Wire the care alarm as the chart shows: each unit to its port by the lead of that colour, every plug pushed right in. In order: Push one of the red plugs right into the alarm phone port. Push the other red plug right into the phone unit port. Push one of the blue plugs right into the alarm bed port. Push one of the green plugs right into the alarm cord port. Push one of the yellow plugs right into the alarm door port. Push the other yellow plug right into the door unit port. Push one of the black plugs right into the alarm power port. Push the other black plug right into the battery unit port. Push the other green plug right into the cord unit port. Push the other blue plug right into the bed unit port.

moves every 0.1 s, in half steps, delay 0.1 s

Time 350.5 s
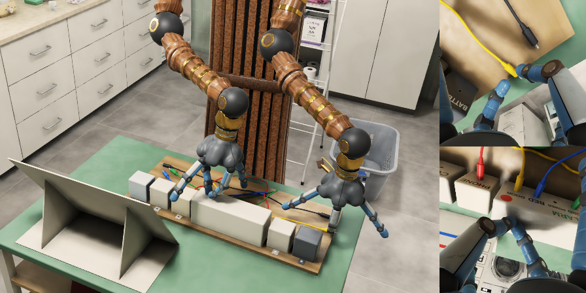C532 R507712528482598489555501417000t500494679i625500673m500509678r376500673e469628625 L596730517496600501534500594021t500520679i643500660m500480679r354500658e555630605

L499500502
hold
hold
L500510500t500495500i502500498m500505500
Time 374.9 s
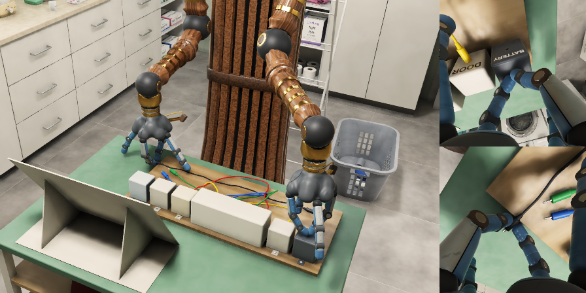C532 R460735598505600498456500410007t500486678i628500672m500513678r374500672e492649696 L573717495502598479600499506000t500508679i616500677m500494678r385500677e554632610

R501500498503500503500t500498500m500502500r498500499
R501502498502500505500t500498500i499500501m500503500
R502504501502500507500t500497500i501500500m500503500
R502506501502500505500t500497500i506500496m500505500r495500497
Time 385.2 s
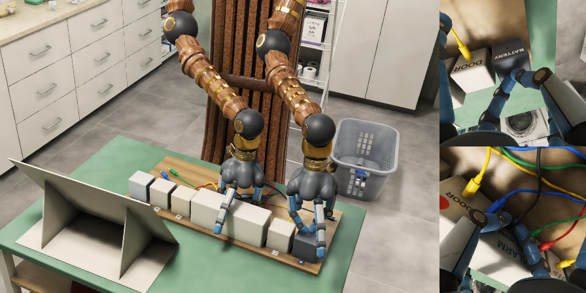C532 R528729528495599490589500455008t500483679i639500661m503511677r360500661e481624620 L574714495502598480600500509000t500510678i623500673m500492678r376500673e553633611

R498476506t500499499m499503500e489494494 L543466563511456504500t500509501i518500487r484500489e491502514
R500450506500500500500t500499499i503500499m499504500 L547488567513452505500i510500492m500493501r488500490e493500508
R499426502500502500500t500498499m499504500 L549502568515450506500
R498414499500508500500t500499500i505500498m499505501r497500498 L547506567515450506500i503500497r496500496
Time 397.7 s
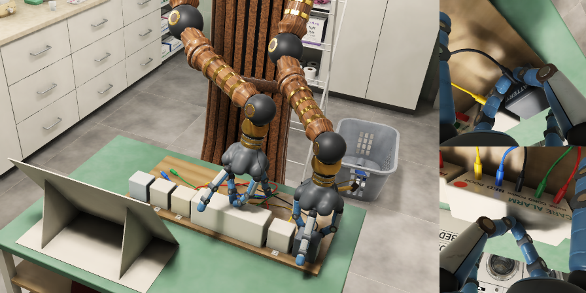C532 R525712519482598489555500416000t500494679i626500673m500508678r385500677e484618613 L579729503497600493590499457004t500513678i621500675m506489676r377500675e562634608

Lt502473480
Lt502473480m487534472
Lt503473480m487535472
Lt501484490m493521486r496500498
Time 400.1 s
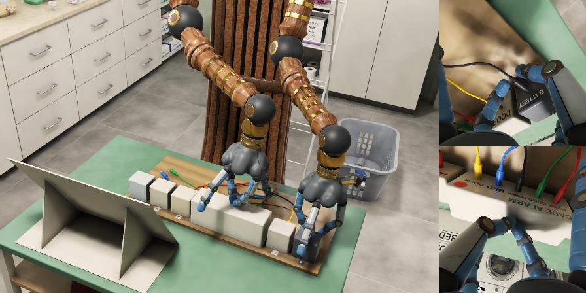C532 R525712519482598489555500416000t500494679i626500673m500508678r385500677e484618613 L582729510494599489589500455021t500520679i641500662m500480678r356500659e565639618

L497506501
hold
hold
Lt500499500i501500499m500501500
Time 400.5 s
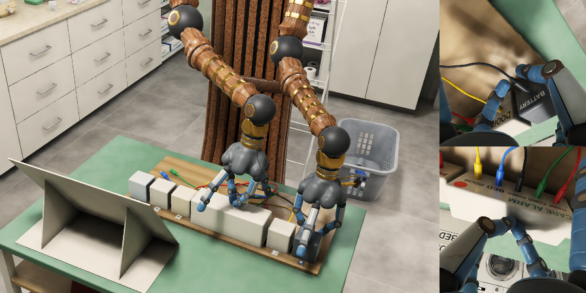C532 R525712519482598489555500416000t500494679i626500673m500508678r385500677e484618613 L582730510495599489590500456021t500520679i645500658m500480678r355500657e565639617

L499500504t500495500m500504500
hold
Lt500495500m500504500
Lt500495500m500505500
Lt500495500
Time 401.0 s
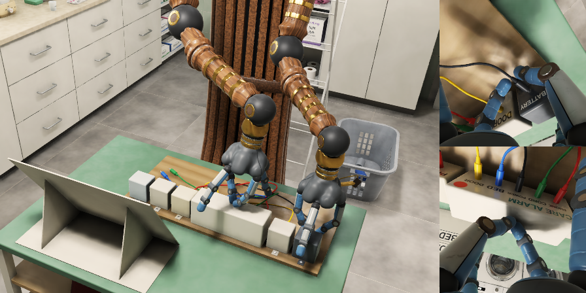C532 R525712519482598489555500416000t500494679i626500673m500508678r385500677e484618613 L582730510494599489590500456012t500515679i646500658m500484679r355500657e565639618

L498500499t500495500m500505500
Lt500495500m500505500
Lt500497498m500505497r500500501
Lt500487492i495500504m499519489r502500502
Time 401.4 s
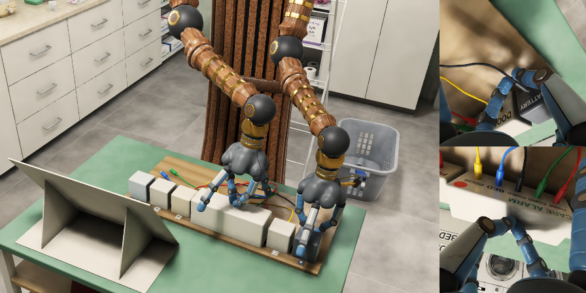C532 R525712519482598489555500416000t500494679i626500673m500508678r385500677e484618613 L582730510495599489590500456004t500510680i646500658m501487680r355500657e565639618

Lt500478486i493500506m499530479r507500506
Lt500476485i492500506m499533477r507500506
Li492500506r508500506
L499496497498502499500i492500506r508500506
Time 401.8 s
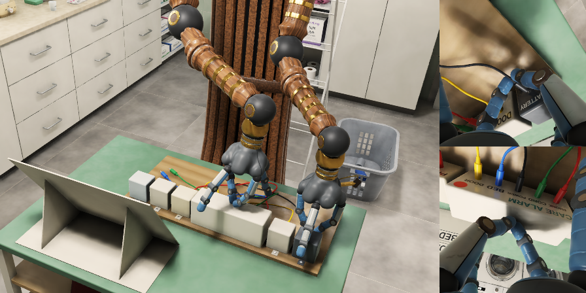C532 R525712519482598489555500416000t500494679i626500673m500508678r385500677e485618613 L582730510495599489590500456000t500508679i640500663m501489679r359500662e565639618

L500494496i492500505r508500506
L497494490i492500505r508500505
L494494487i492500505r508500505
L490496486i492500505r508500505
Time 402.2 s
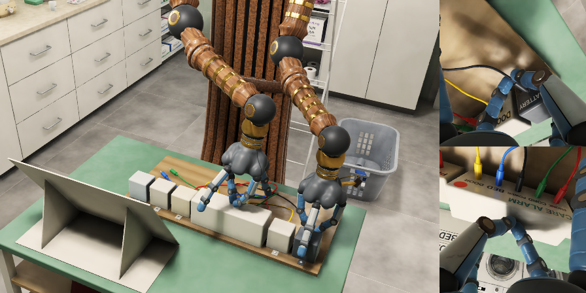C532 R525712519482598489555500416000t500494679i626500673m500508678r385500677e485618613 L582729510495599489589500455000t500508679i630500669m501489679r369500669e565639617

L487496484i491500505r508500505
L485496484i492500504r509500505
L486496482
L487496484i496500502
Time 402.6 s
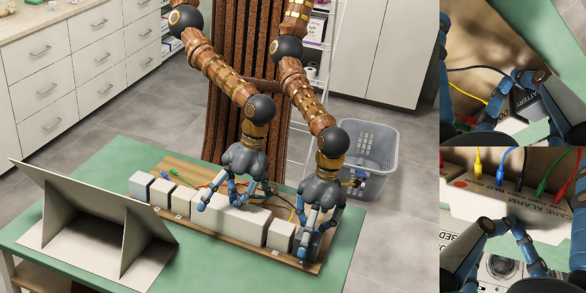C532 R525712519482598489555500416000t500494679i626500673m500508678r385500677e485617613 L582729508495599489589500455000t500508679i620500675m501489679r378500675e565638615

hold
hold
L490496492m498532477r502500500
L494496498
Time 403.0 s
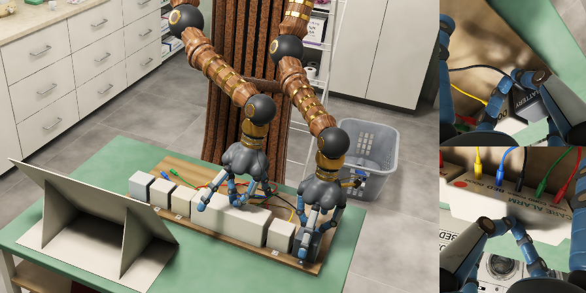C532 R525712519482598488555500416000t500494679i626500673m500508678r385500677e485617613 L582729508495599490590500455000t500509679i616500677m502489679r382500676e565638615

L497496501
L501498503
L499498502
hold
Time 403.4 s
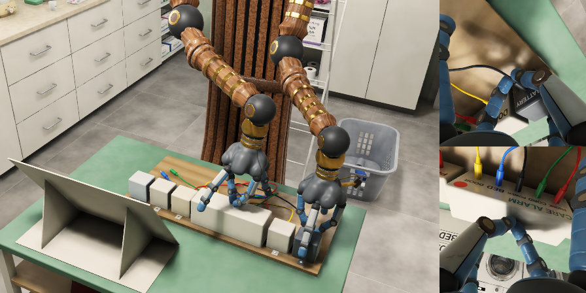C532 R525712519482598489555500416000t500494679i626500673m500508678r385500677e485617613 L582729508495599489589499455000t500509679i616500677m502489679r384500677e565639616

hold
R493500506i504500498m500491495r499500500
R489482513498506499500t500502498i505500496m500496497r492500496 Lt500485489i507500496m498523484r492500497
R473472537501522496500t500492500i508500494m500505499r481500489 Lt500500496i517500491m498505494r480500489
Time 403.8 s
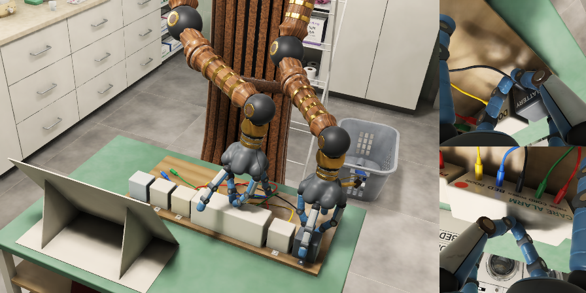C532 R524712519483598489554500416000t500494679i628500672m500509679r384500677e484618614 L582729508495599489589500455000t500509679i616500677m502489679r384500676e565639617

R455472562502536494500t500489499i515500489m500511500r477500486 L499492504t500511501i522500487m498492500r477500486
R445484578503544493500t500487501i513500490m500511501r483499489 L499472504t500511501i520500487m498490501r482500488
R443494579503546493500t500492501i510500491r486500490 L499448504t500511501i513500490m498489502r487500490e487494495
R445502578503548493500 L495430507t500504500i509500493m499495501e484494498
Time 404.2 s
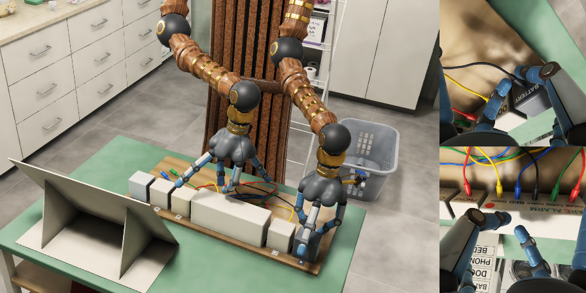C532 R515707532486599494529499404017t500481679i641500662m500518678r361500664e475628625 L582725508495599489589500455017t500519679i640500663m500482678r359500662e565640618

R446506576503548493500r494500495 L485420507500496500500e482494502
R446506576503546493500i503500497 L457434512499488502500t500499500m500501500e478498513
R444506575503546493500i503500498 L426456519499482502500t500499500e473500522
R443506577500546494500 L408474523499478502500t500499500e470500527
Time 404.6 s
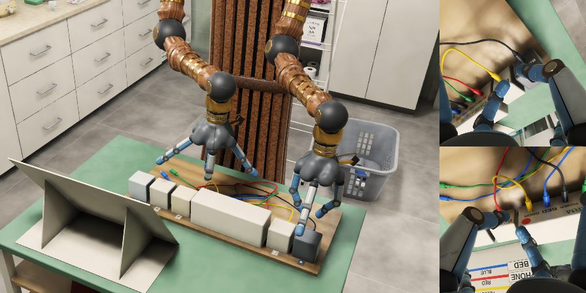C532 R504708548491600499495499400021t500480679i640500663m500520679r354500657e470638643 L575710510495599487592500460022t500521679i645500659m500479679r355500658e562640621

R443506577500546494500i505500496 L404484524497476501500e470498527
R445510578500548494500i504500496 L405492524497476501500e469496527
R445510578498548493500 L404494522497478501500e467494524
R448514576498546495500i503500497 L404496522497478501500e466492521
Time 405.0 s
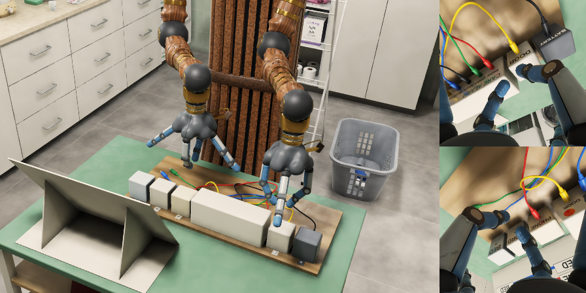C532 R492710564498600501460500408021t500480679i643500660m500520679r354500657e472646663 L554707514497599484597500478021t500520679i645500659m500480679r355500658e556640629

R448520576498546495500 L406496522497476501500e463490518
R448530575498544495500 L404496522497476501500e461488518
R453540568495540496500 L407496520496478500500e458486514
R465550549496530499500 L420500519496482500500e463484512
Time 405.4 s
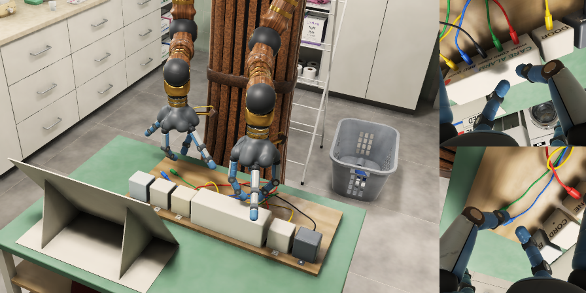C532 R480715580503600498432500427021t500480679i643500660m500520679r354500657e480650684 L533707518499598481600500496021t500520679i645500659m500480679r355500658e549639635

R481556529500516500500 L437502515497486501500e470486506
R493548512499506502500 L462506509500490500500
R501532503499502502500 L483510504
R502514501 L497506503
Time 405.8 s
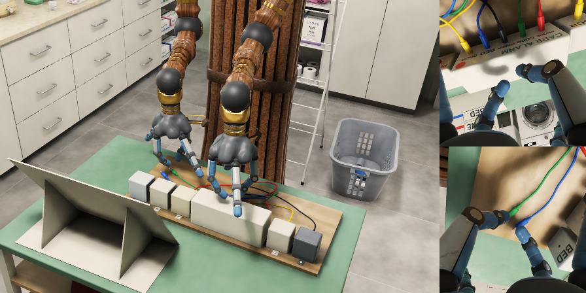C532 R476726585504600496424500435021t500480679i644500660m500520679r354500657e485650692 L522708521502598480600500506021t500520679i645500659m500480679r355500658e543636637

L501502503499500502500
R503498503 L503498503
hold
hold
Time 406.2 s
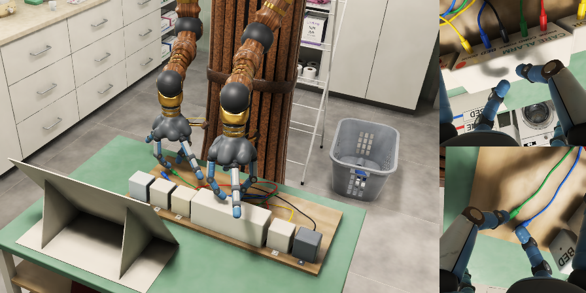C532 R476727585503600496424500435021t500480679i644500660m500520679r354500657e485650692 L521708521501598480600500506021t500520679i645500659m500480679r355500658e543636637

hold
R503500499 L502500501
L504500501
hold
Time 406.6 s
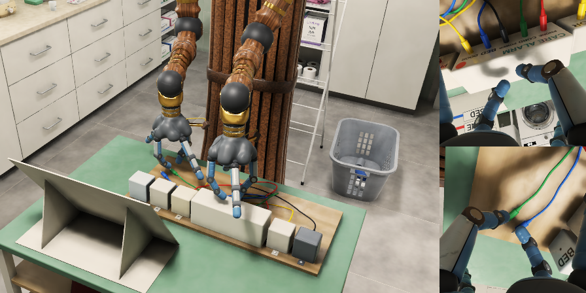C532 R477727585503600496424500435021t500480679i644500660m500520679r354500657e485650692 L521708521501598480600500506021t500520679i645500659m500480679r355500658e543636637

R502498501
hold
L501498503
R501504503t500506500i502500498m500495500 Lt500495500m500505500
R502512501
R502520501t500506500m500494500 L501500503t500495500m500505500
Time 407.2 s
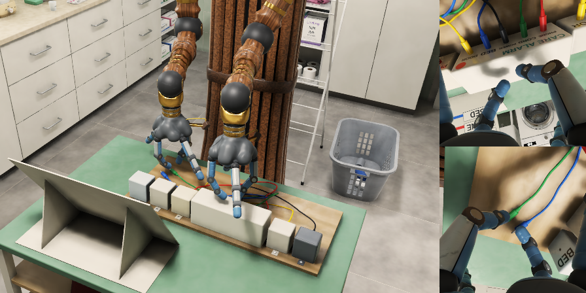C532 R477727585503600496424500435019t500481679i643500660m500520679r354500657e484650691 L522708521501598480600500506019t500519679i645500659m500480679r355500658e544637637

R502526501t500502499m500497499 L501502503t500495500m500505500
R502526501500498500500t500505497i501500499m500493496r502500502 L501504503t500495500m500505500
R501522503t500502499i503500497m500498499r501500500 L502506501t500495500m500505500
R501516503500500500500t500504499i502500498m500495498r502500502 L502508501t500495500m500506500
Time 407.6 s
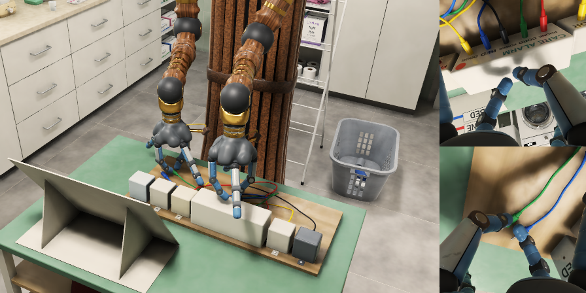C532 R477733584503600496424500435006t500487678i642500661m500513678r354500658e484650690 L522709521501598480600500506006t500512679i645500659m500487679r355500658e544637637

R501512503t500503499i498500502m500495498r505500505 L501508503t500495500m500506500
R499510504500498500500i496500503r505500504 L501506503t500497499m500504498
R493510506500494500500i495500504r506500505 L500506500t500493496i498500502m500510494r503500502
R483510511502488501500i495500504r507500505 L500508500t500495497i494500505m500507496r507500506
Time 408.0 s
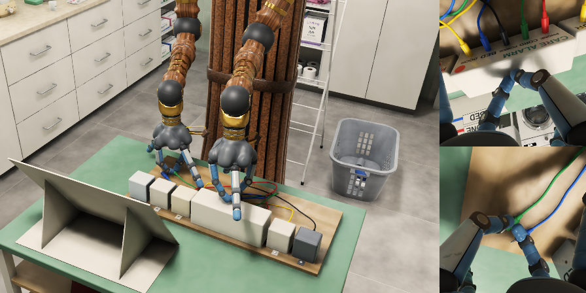C532 R477734584504600496424500434001t500490677i640500663m500511677r360500663e483650690 L522711521501598480600500506000t500508680i645500659m500491680r355500658e544637637

R470510518501482503500i494500505 L500508500i494500505
R459508525499474502500i496500503r503500502 L499506502
R453508529500468500500i498500501r504500503 L499508502t500494497i497500503m500508496
R448508530502466501500 L499512502t500492496i494500504m500511494r502500501
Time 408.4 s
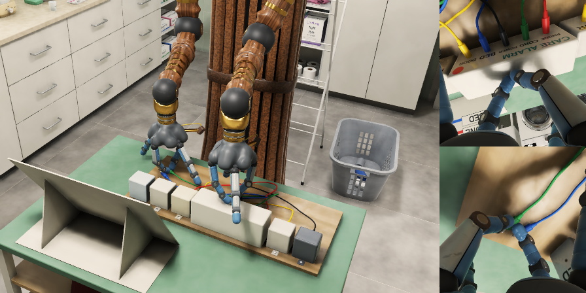C532 R472734587504600496434500425001t500490677i634500668m501511677r367500668e484650692 L522712521501598480600500506000t500507679i639500663m500492679r363500665e544637637

R446508531502468501500i499500501 L499514502i493500505r504500503
R449506528502476501500i496500503r501500500 L499518502r505500503
R457506522501486503500 L499520502500500500500i499500500r502500502
R468506518i500500499 L499522502i501500499
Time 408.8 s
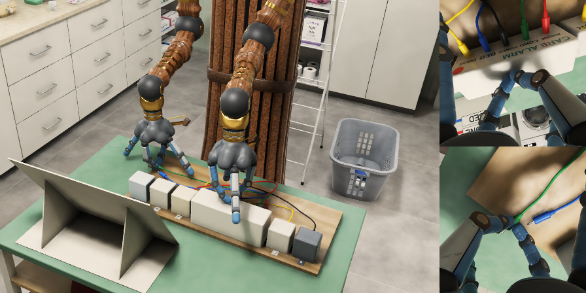C532 R461734593505600497453500412001t500490677i633500668m501511677r370500670e485650694 L522712521501598479600500506000t500507679i628500671m500493679r369500670e544636636

R478508513i502500499r503500502 L499524502r499500499
R490504505502500501500t500502499i500500499r505500503 Lr501500500
R497500501i496500502m500499500 Lr504500502
Rt500499500i499500501m500501500r501500500 Li505500497r505500503
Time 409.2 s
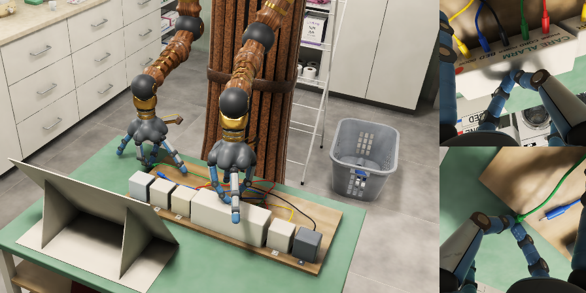C532 R456735595504600498455500411000t500491677i632500669m500509676r373500671e485650694 L521712521502598479600500506000t500507679i624500674m500493679r371500671e544637636

Ri499500500r497500498 Lr506500503
Ri500500499r495500497
Rr498500499 Lr504500502
R500498500t500501500i502500500r503500502 Lr504500502
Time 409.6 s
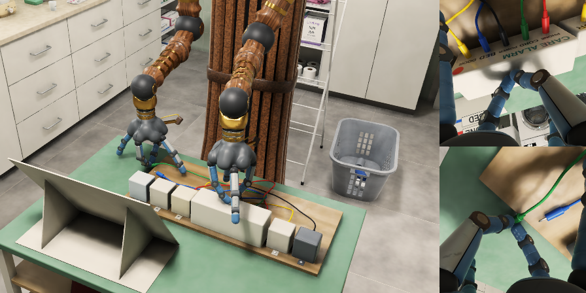C532 R456735595504600498455500411000t500490677i628500671m500509676r372500671e485650694 L521712521502598479600499506000t500507679i628500672m500493679r378500674e544637636

Rt500499500i501500501
R503498499i500500501m500502500
Rt500497500i499500500m500503500 Lr503500501
R503502499t500497500i499500500m500504500
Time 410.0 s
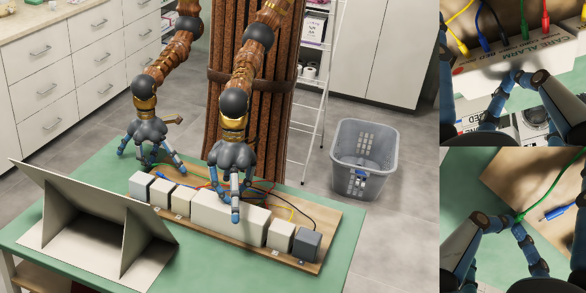C532 R456735595504600498455500411001t500490677i631500670m500510676r374500672e485650694 L521712521502598479600499506000t500507679i629500671m500493679r381500676e544637636

R505504498t500492501i506500496m500507502r493500495
R505504498i511500492m500507502r486500491
R503504499t500494502m500506502r484500489
Ri515500488r488500491
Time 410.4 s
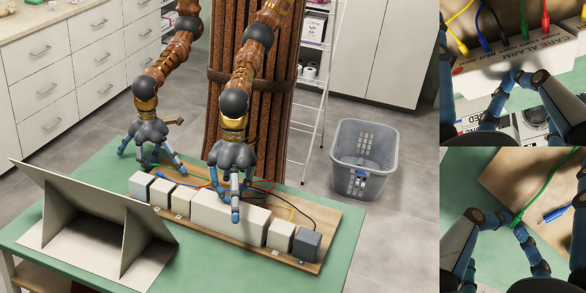C532 R457736595504600498455500411014t500482677i631500670m500516677r368500669e485650694 L521712521502598479600499506000t500507679i629500671m500493679r384500677e544637636

Rm500502501r494500494
Rr495500496
hold
R503500499499496497500
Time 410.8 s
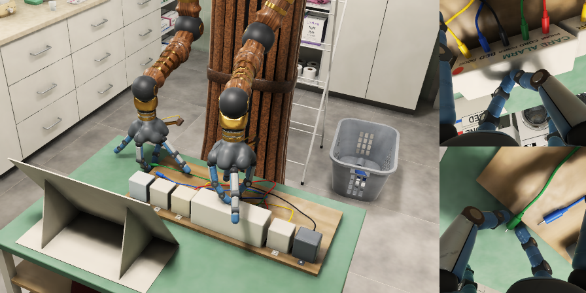C532 R457736595504600498455500411020t500480679i644500659m500520678r359500662e485650694 L521712521502598479600499506000t500507679i629500671m500493679r384500677e544637636

R504500500499488497500r496500496
R504500500498484499500
R504500500500482500500r496500497
R504502500500484500500r495500496
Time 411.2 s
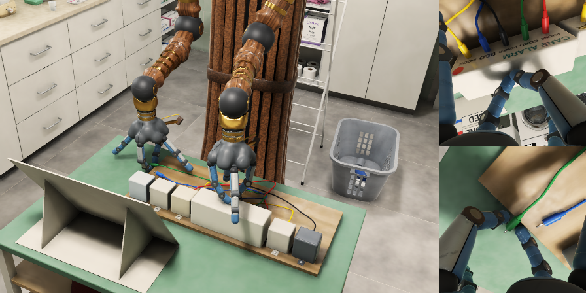C532 R457736595505600497462500408020t500480679i646500658m500520679r357500660e485650694 L521712521502598479600499506000t500507679i629500671m500493679r384500677e544636636

Rr497500497
hold
Rm501501501 Lr501500500
Rr497500497
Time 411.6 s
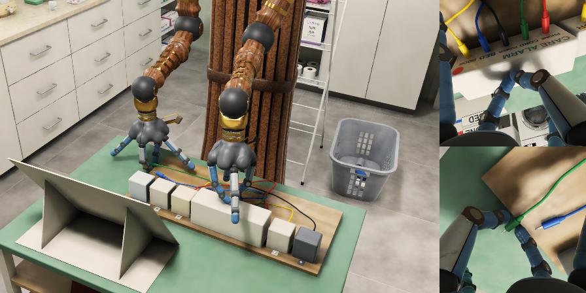C532 R458737595506600498469500405020t500480679i646500658m499519678r356500659e484650694 L521712521502598479600499506000t500507679i629500671m500493679r384500677e544636636

Rt500505500m501496501r497500497
hold
Rt500505500m501495500
Rt500505500m501494499r497500497
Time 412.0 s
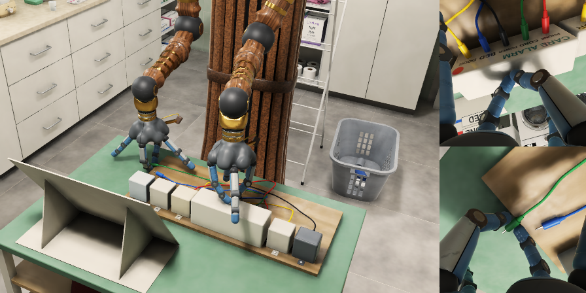C532 R458737595506600498468500405013t500484679i646500658m499517680r357500660e484650694 L521712521502598479600499506000t500507679i629500671m500493679r385500677e544637636

Rt500505500m501494500
Rt500504497m501493496r497500497
Rt500514490i497500502m502478485r500500499
Rt500522484i493500506m502468475r504500503
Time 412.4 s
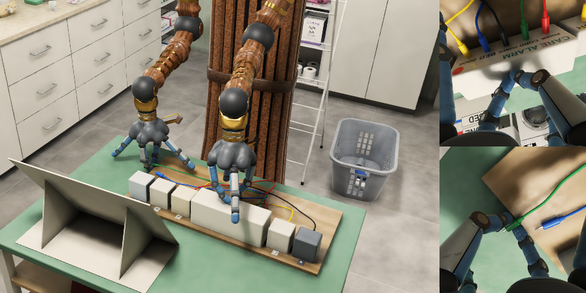C532 R458737595506600498468500405008t500486679i645500658m498514680r358500661e484650694 L521712521502598479600499506000t500507679i629500671m500493679r385500677e544636636

R501492498t500517490i492500506m501476484r507500506
R500478500501500503500t500512493i492500506m501482489r507500505
R503460499504498508500i492500506r505500503
R506442496504494512500i492500505
